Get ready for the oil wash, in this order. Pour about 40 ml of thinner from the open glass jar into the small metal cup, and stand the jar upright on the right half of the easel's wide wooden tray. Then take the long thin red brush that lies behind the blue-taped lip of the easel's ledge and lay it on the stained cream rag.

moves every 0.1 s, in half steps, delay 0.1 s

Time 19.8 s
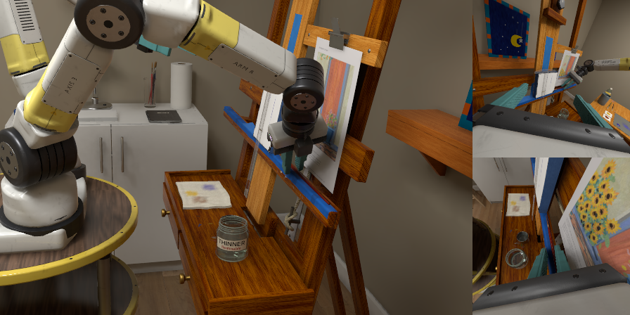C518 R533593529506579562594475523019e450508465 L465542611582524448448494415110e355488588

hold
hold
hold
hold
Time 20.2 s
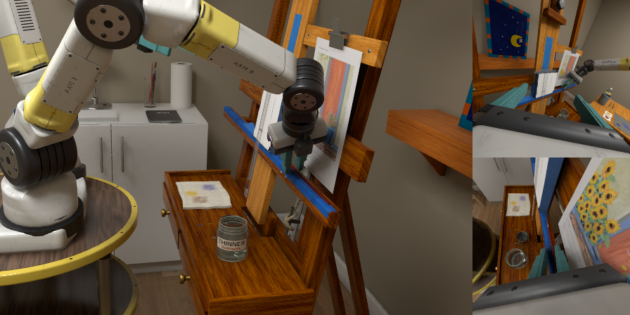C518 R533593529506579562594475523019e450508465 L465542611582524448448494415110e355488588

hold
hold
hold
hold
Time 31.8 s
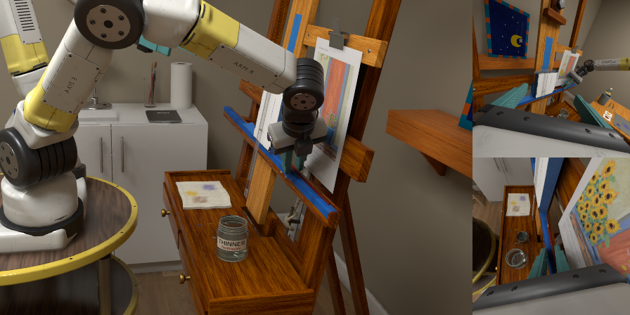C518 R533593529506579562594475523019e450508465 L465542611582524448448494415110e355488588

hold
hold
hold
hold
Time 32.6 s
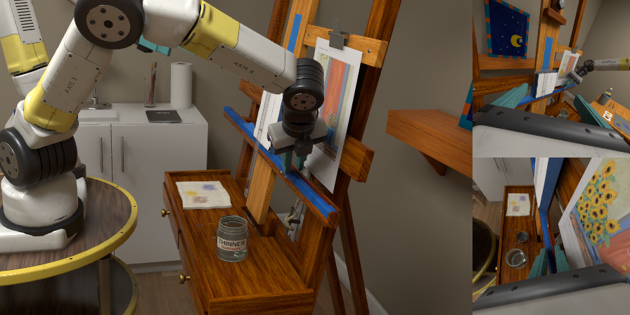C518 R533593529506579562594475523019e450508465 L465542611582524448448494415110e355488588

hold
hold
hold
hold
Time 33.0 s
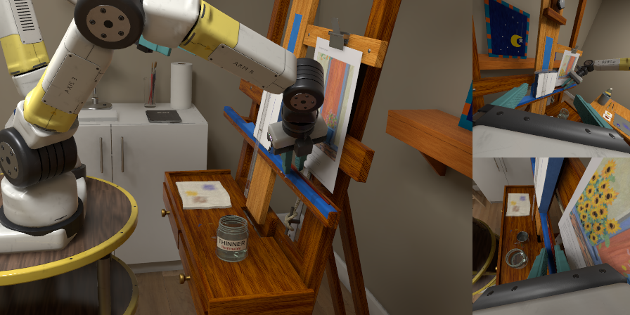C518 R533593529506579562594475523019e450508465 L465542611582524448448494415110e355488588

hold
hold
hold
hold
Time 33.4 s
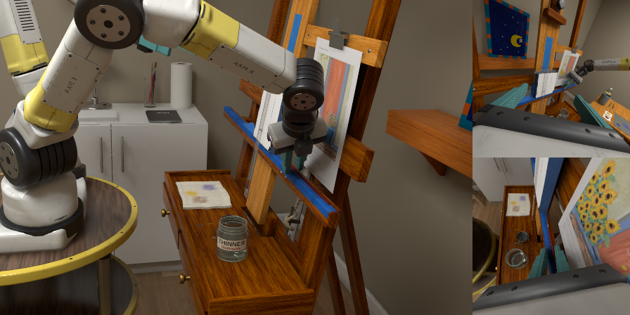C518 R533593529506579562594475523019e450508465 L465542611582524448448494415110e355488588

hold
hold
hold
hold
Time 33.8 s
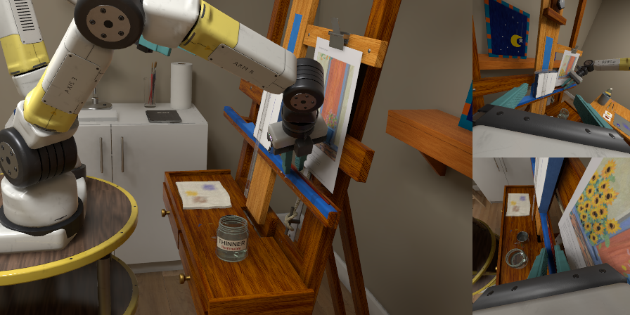C518 R533593529506579562594475523019e450508465 L465542611582524448448494415110e355488588

hold
hold
hold
hold
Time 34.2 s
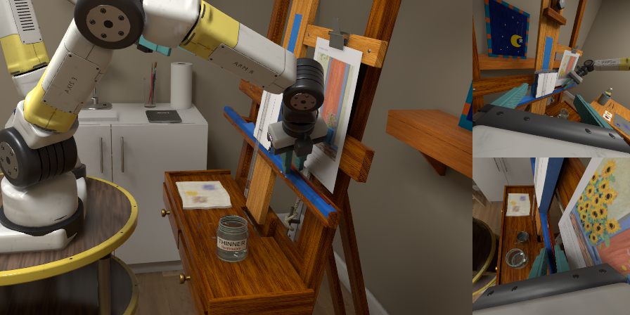C518 R533593529506579562594475523019e450508465 L465542611582524448448494415110e355488588

hold
hold
hold
hold
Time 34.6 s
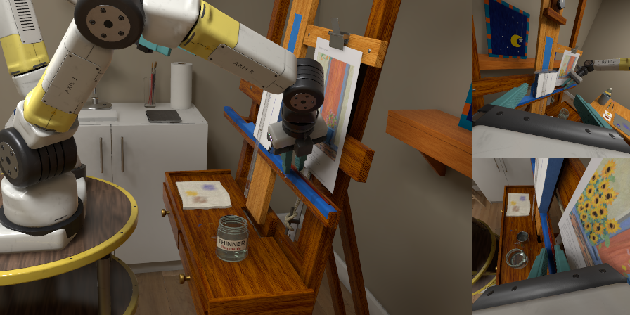C518 R533593529506579562594475523019e450508465 L465542611582524448448494415110e355488588

hold
hold
hold
hold
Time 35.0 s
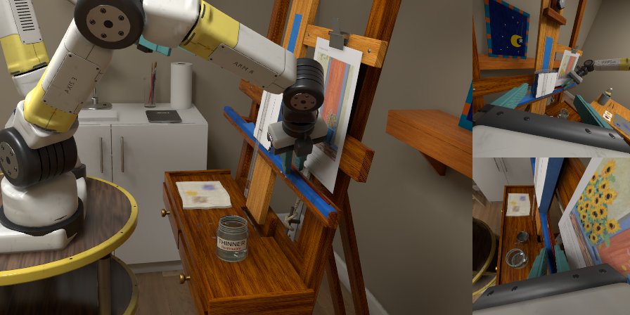C518 R533593529506579562594475523019e450508465 L465542611582524448448494415110e355488588

hold
hold
hold
hold
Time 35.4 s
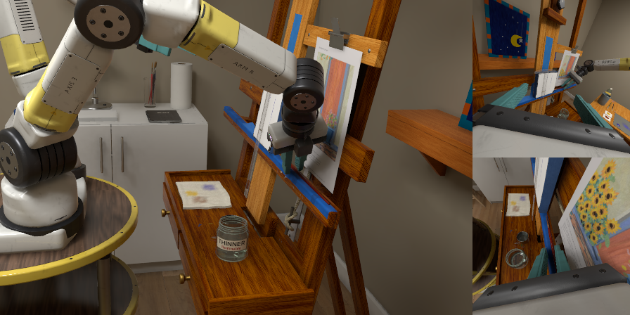C518 R533593529506579562594475523019e450508465 L465542611582524448448494415110e355488588

hold
hold
hold
hold
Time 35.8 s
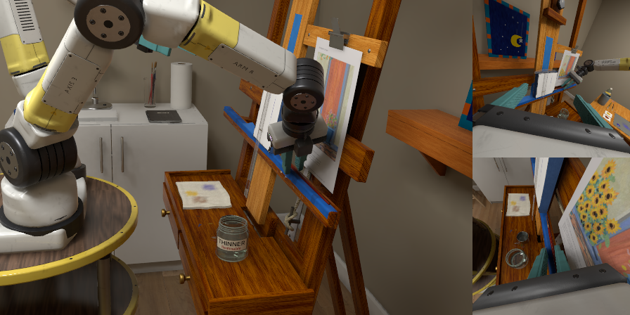C518 R533593529506579562594475523019e450508465 L465542611582524448448494415110e355488588

hold
hold
hold
hold
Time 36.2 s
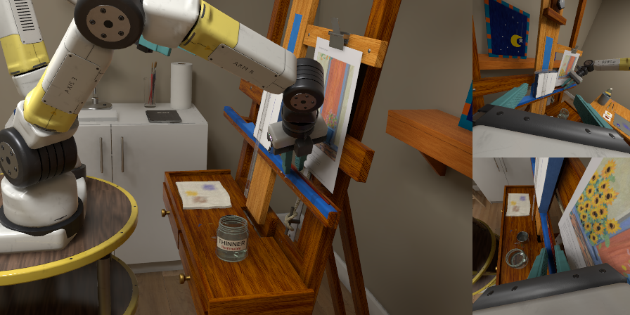C518 R533593529506579562594475523019e450508465 L465542611582524448448494415110e355488588

hold
hold
hold
hold
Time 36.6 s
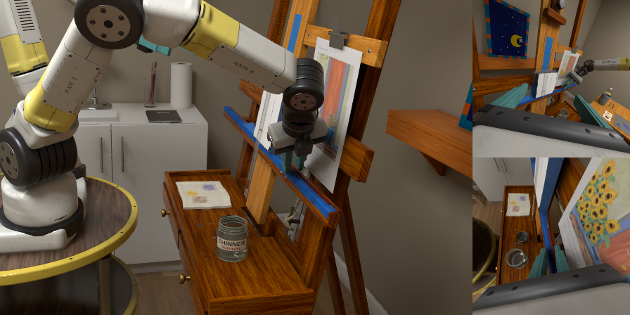C518 R533593529506579562594475523019e450508465 L465542611582524448448494415110e355488588

hold
hold
hold
hold
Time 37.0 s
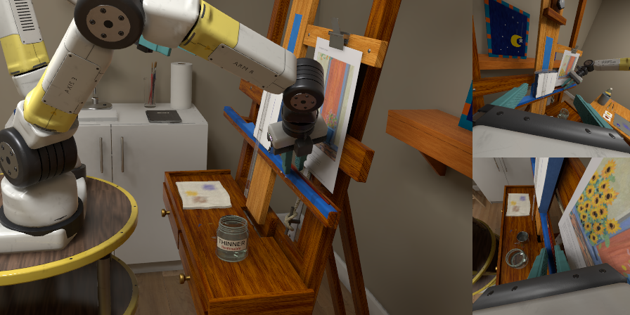C518 R533593529506579562594475523019e450508465 L465542611582524448448494415110e355488588

hold
hold
hold
hold
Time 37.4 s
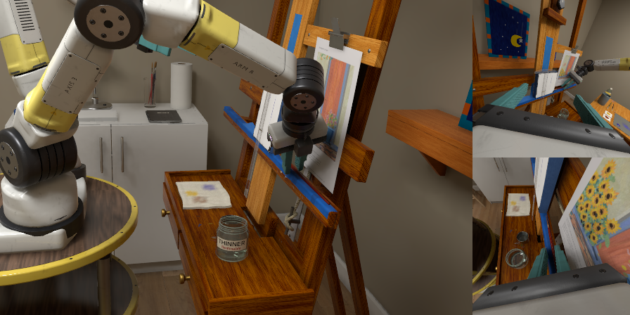C518 R533593529506579562594475523019e450508465 L465542611582524448448494415110e355488588

hold
hold
hold
hold
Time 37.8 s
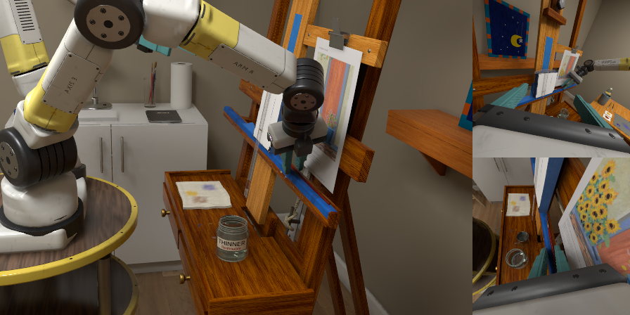C518 R533593529506579562594475523019e450508465 L465542611582524448448494415110e355488588

hold
hold
hold
hold
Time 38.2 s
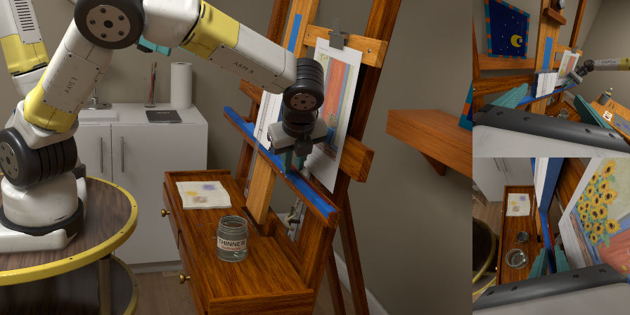C518 R533593529506579562594475523019e450508465 L465542611582524448448494415110e355488588

hold
hold
hold
hold
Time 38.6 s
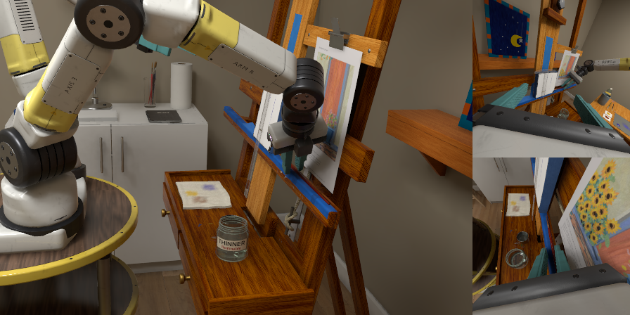C518 R533593529506579562594475523019e450508465 L465542611582524448448494415110e355488588

hold
R494504500499500504510
R494504500499500504504
hold
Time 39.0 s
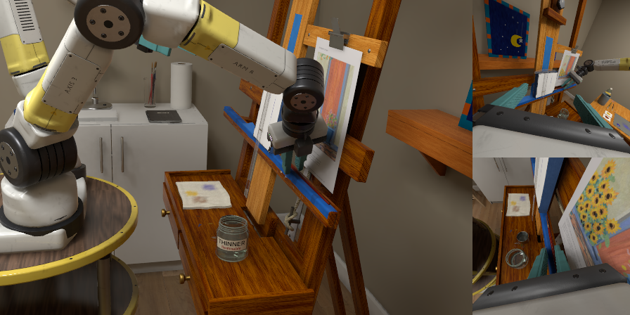C518 R533593529505578562594476523019e450508465 L465542611582524448448494415110e355488588

hold
hold
hold
hold
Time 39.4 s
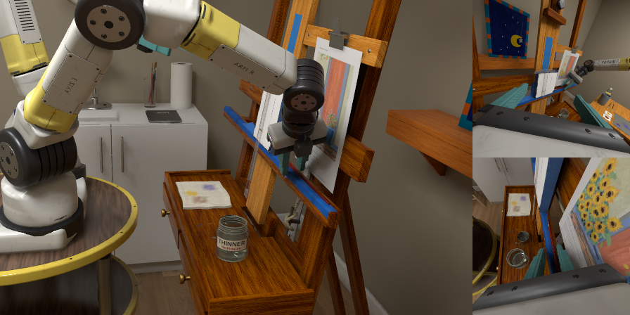C518 R533593529505579562594477523029e450508465 L465542611582524448448494415110e355488588

hold
hold
hold
hold
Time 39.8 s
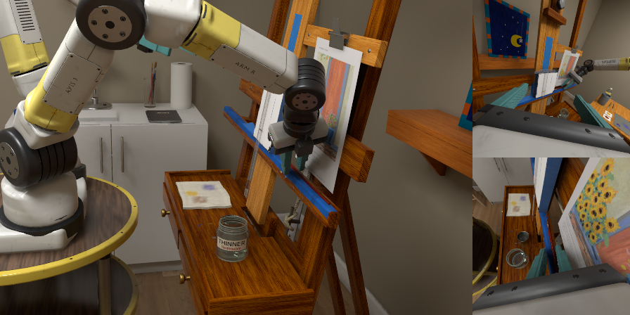C518 R533593529505579561595477523023e450508465 L465542611582524448448494415110e355488588

hold
R492502500
R492500500
R489500499
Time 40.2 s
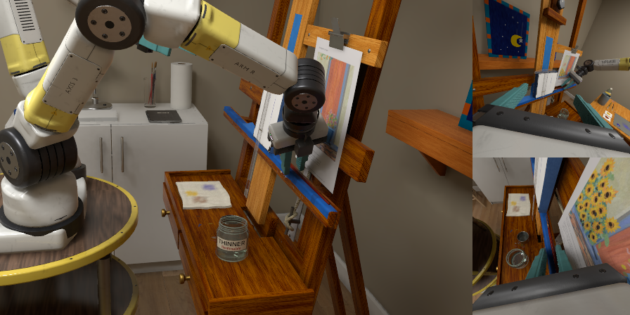C518 R533593529505579562595476523023e450508465 L465542611582524448448494415110e355488588

hold
hold
hold
R489502499
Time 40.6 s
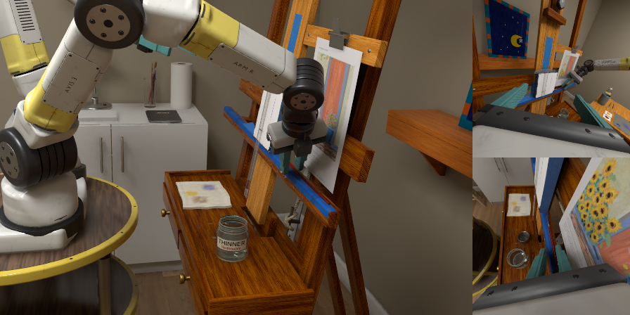C518 R533593529505579562595477523023e450508465 L465542611582524448448494415110e355488588

hold
R491502498
hold
hold
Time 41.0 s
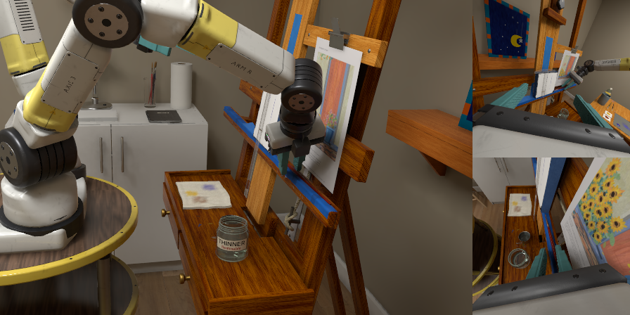C518 R531593528504579562595477523023e449508465 L465542611582524448448494415110e355488588

hold
hold
R498498501
R498496501500500500477
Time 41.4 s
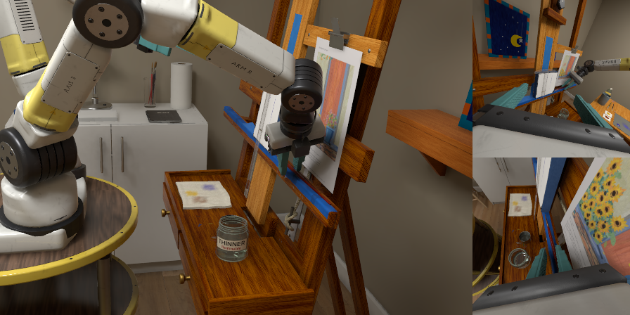C518 R531593528504579562595477523023e449508465 L465542611582524448448494415110e355488588

hold
hold
hold
hold
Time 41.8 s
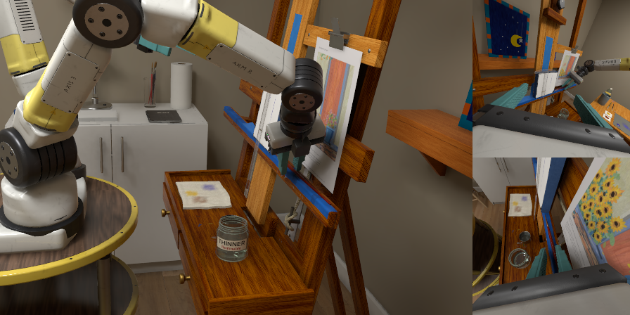C518 R531593528504579562595477523023e449508465 L465542611582524448448494415110e355488588

hold
hold
hold
R494490500e496500495
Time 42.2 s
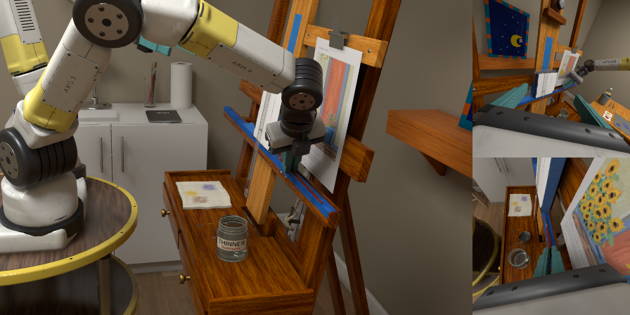C518 R532593528504579562595477523006e449507465 L465542611582524448448494415110e355488588

R487478498
R476466495
R465460494
R451472489
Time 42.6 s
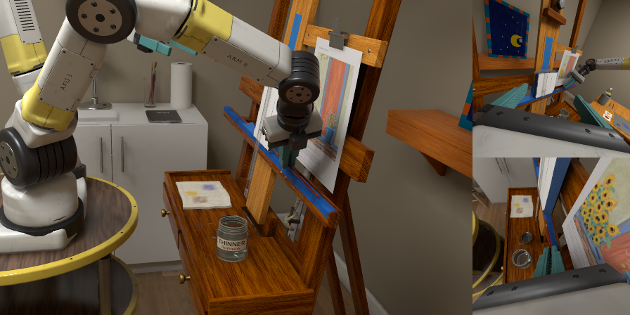C518 R529589528504579562595477523006e445505466 L465542611582524448448494415110e355488588

R444486487
R451492487
R460496491
R471498494
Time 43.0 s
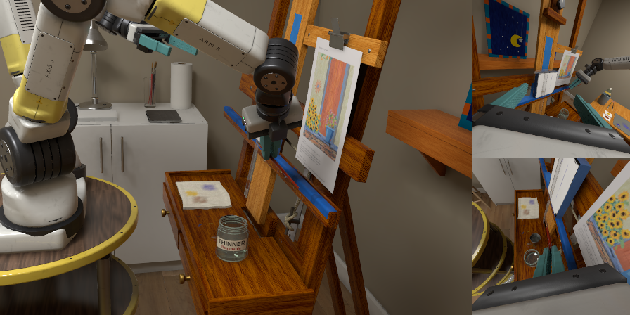C518 R518585525505579561595477523006e435498469 L465542611582524448448494415110e355488588

R482498497
R491498498
R496498499
hold
